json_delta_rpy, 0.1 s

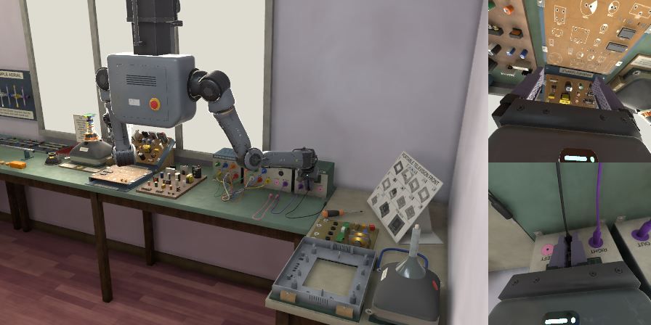R 511 -534 55, 39 -1 -92, 2 100 0, 12. L 337 439 184, 39 -1 -92, 2 100 0, 94. Base. Camera -1499 -1006 887, 87 36 -33, 38 -92 0

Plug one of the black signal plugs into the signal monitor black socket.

{"right": {"grip": 0.29}}
